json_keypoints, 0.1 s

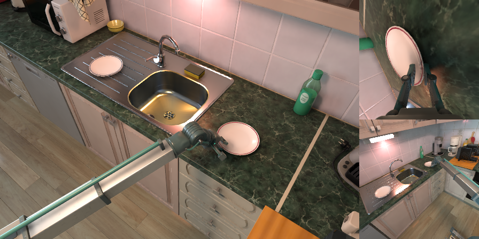R 1040 -397 20, 61 -25 -75, -70 28 -66, 18. Base. Camera 369 -673 959, 54 40 -74, 60 -80 0
{"arm": {"points": [966.3, -367.3, 110.0, 1053.2, -402.3, 32.6, 1026.8, -391.6, 7.4]}, "base": [0.0, 0.0, 0.000]}

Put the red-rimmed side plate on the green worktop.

{"arm": {"points": [952.4, -361.5, 124.9, 1035.5, -394.9, 42.8, 1008.0, -383.7, 19.2]}, "base": [-0.1, 0.0, 0.000]}
